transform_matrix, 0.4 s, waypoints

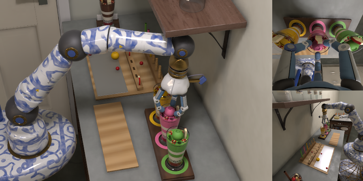R 550 -133 1020, -8 0 -100, -52 -85 4, 38, tips 0 -27 147, 24 13 147, -24 14 147. Base. Camera 207 -1151 2053, 16 73 -67, 98 -21 0
matrix: 0.852 -0.518 -0.084 0.550 -0.519 -0.855 0.004 -0.133 -0.074 0.040 -0.996 1.020; gripper: 0.038; thumb: 0.000 -0.027 0.147; index: 0.024 0.013 0.147; middle: -0.024 0.014 0.147
base: 0.000 0.000 0.000

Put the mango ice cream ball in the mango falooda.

matrix: 0.856 -0.514 0.061 0.538 -0.515 -0.857 0.005 -0.127 0.050 -0.036 -0.998 1.037; gripper: 0.043; thumb: 0.000 -0.030 0.147; index: 0.026 0.015 0.146; middle: -0.025 0.015 0.147
